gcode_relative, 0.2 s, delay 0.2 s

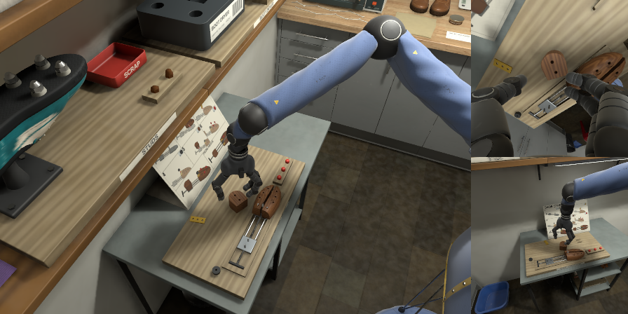R 871 -19 120, 1 12 -99, -78 -63 -8, 71, tips 0 -54 177, 15 37 168, -15 40 171. Base. Camera 536 659 1150, 29 -60 -74, -91 -41 -3

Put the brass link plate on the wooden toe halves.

G91 G1 X10.5 Y9.8 Z-3.5 A-1.1 B-0.4 C6.3 S39.7
M100 (thumb) 0.0 7.4 -10.5
M100 (index) 0.0 -2.8 0.8
M100 (middle) 0.0 -6.0 0.0
